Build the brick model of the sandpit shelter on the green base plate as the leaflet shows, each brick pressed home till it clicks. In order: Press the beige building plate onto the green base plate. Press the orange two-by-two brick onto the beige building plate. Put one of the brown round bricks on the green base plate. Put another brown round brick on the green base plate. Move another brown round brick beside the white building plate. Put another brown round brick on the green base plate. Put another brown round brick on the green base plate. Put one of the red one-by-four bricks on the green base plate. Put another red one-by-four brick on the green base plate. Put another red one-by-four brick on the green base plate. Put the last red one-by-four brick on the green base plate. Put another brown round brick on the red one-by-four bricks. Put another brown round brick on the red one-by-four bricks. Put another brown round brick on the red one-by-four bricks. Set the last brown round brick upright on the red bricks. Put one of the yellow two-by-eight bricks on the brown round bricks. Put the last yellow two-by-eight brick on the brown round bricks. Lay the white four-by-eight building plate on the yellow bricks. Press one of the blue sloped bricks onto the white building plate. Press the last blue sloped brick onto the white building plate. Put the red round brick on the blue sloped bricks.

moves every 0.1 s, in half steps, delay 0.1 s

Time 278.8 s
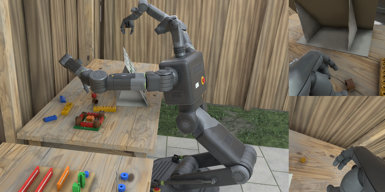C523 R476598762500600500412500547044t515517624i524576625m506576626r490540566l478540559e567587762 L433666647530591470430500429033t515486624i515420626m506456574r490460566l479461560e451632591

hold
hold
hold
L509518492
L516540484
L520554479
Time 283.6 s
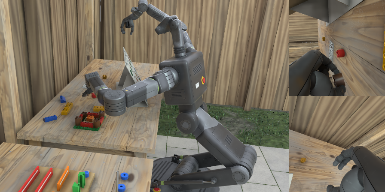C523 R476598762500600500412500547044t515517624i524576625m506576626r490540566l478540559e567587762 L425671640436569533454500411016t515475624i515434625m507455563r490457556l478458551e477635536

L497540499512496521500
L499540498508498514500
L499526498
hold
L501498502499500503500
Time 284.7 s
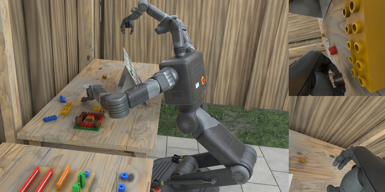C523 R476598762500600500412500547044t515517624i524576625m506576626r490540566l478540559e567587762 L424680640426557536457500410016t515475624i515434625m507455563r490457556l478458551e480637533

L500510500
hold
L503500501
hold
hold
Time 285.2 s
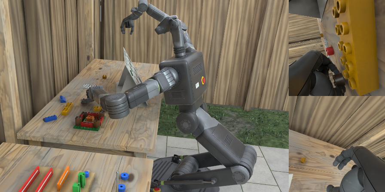C523 R476598762500600500412500547044t515517624i524576625m506576626r490540566l478540559e567587762 L424682640426557536457500410016t515475624i515434625m507455563r490457556l478458551e480638533

hold
Lt501494499i501506499
Lt500499500i500501500
Lt500501500i500499500
Lt500502500i500499500
Lt500502500i500498500
Lt500503500i500497500
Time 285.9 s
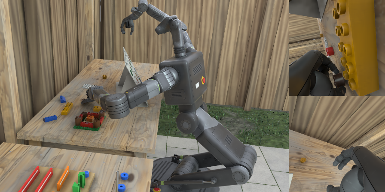C523 R476598762500600500412500547044t515517624i524576625m506576626r490540566l478540559e567587762 L424682640426557536457500410019t515477624i515432626m507455563r490457556l478458551e480638533

Lt500508500i500491500m500501504r500502503l500501503
Lt500508500i500490500m500502507r500501503
Lm500502507r500502506l501502506
Lm500500506r500501504l501501503
Lm500499504r500500504
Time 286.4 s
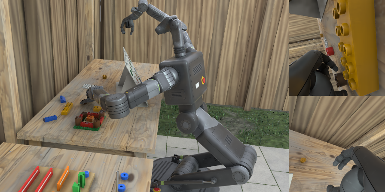C523 R476598762500600500412500547044t515517624i524576625m506576626r490540566l478540559e567587762 L424682640426557536457500410031t514485624i515421626m507457569r490458560l478460554e480638533

Lm500499503r500500502l500500502
Lr500500502
Lr500500502
L508494498r500500502l500500502
L517486493r500501501
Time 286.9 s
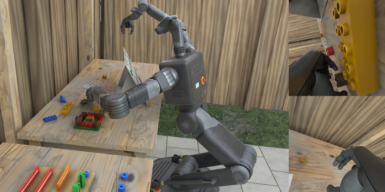C523 R476598762500600500412500547044t515517624i524576625m506576626r490540566l478540559e567587762 L424682640426557536457500410033t514486624i515421626m507456574r490459565l478461558e480638533

L533474485r500501501l501500501
L548462479
L556456474
L558454473
L546464480
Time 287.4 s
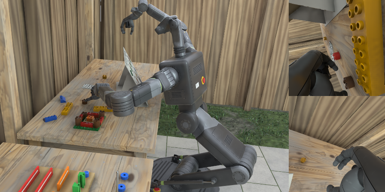C523 R476598762500600500412500547044t515517624i524576625m506576626r490540566l478540559e567587762 L433675635426557536457500410033t514486624i515420626m507456574r490460566l479461559e486632528

L527478491
hold
hold
hold
Li500499500
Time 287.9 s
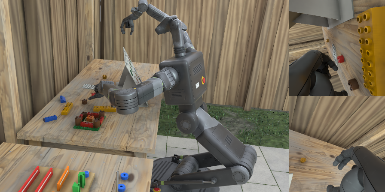C523 R476598762500600500412500547044t515517624i524576625m506576626r490540566l478540559e567587762 L437671634426557536457500410033t514486624i515420626m507456574r490460566l479461559e490628525

Lt501503501i501495501m499500505
L502498499t500511501i503488501m499499521
Lt500519500i505480500m498478542
Lt500521498i506480498m500445543
Li506488498m501447527
Lm502461507
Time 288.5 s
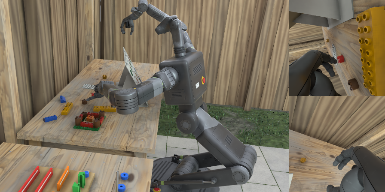C523 R476598762500600500412500547044t515517624i524576625m506576626r490540566l478540559e567587762 L437671634426557536457500410085t515508624i521397625m505420623r490460566l479461559e490628525

Li502498499m501483500
hold
L501496502499500498500t500498501i500505501m500504500
L497488502497498495500t500493501i500511501m500511500
L493478504496496489500t500489501i500515501m500512500
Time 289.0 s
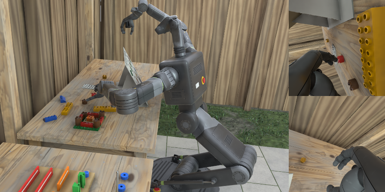C523 R476598762500600500412500547044t515517624i524576625m506576626r490540566l478540559e567587762 L437671634426558535457500410096t515511623i524398625m506398625r490460566l479461559e490628525

L490476506493494481500t500487501i500512500m500512500
L485478509489492474500i500512500m500512500
L481482511486490469500i500505500m500510500
L479484512484490465500t500497498i500504500m500505500
L479488512486490464500t500493499i500502500m500502500e450516541
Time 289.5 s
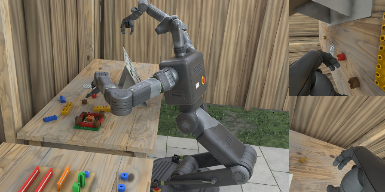C523 R476598762500600500412500547044t515517624i524576625m506576626r490540566l478540559e567587762 L434667635437574525462500407065t515496625i524416625m506416625r490460566l479461559e484631529

L479490512488490463500t500495500i500505500m500504499r500500499
L477492512489488465500t500499500i500501500m500501500r500499500
L478496511489488465500t500498500i500501500m500501500r500499500
L477498512489488465500i500498500m500499500r500500501
L477498512490490464500i500499500m500499500
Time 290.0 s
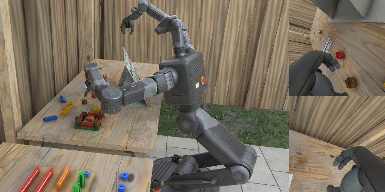C523 R476598762500600500412500547044t515517624i524576625m506576626r490540566l478540559e567587762 L429667637461591512471500404056t515490624i524419625m506419625r490459566l479461559e473635540

L477500512489490462500
L478502511490490464500
L480506509491490466500r500500499
L482508508493492469500
L485512506495494475500
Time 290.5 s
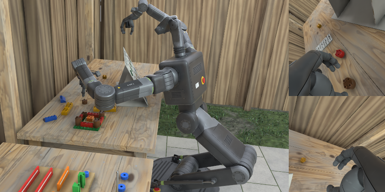C523 R476598762500600500412500547044t515517624i524576625m506576626r490540566l478540559e567587762 L425668640490599502479500402056t515489624i524418625m506418625r490460566l479461559e464637552

L490512506497494483500
L495508503498496492500
hold
hold
hold
L501518497t500495500i500505500m500505500
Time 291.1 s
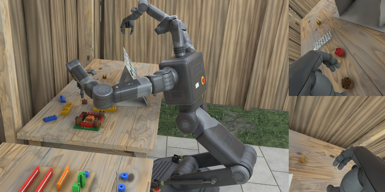C523 R476598762500600500412500547044t515517624i524576625m506576626r490540566l478540559e567587762 L423671641500600500482500402056t515489624i524418625m506418625r490460566l479461559e461638557

L498538497
L500548496t500495500i500505500m500505500e502512499
L500538500t500496500i500505500m500505500
L502526499t500496500i500505500m500505500
L503514501t500496500i500505500m500505500
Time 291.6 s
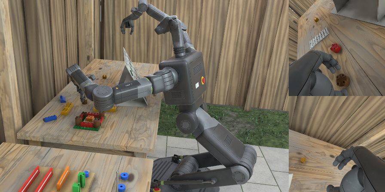C523 R476598762500600500412500547044t515517624i524576625m506576626r490540566l478540559e567587762 L422678640500600500482500402044t515483624i524424625m506424625r490460566l479461559e462640557

L502506499t500496500i500505500m500505500
Lt500496500i500505500m500505500
Lt500495500i500505500m500505500
Lt500495500i500505500m500505500
Lt500495500i500505500m500505500
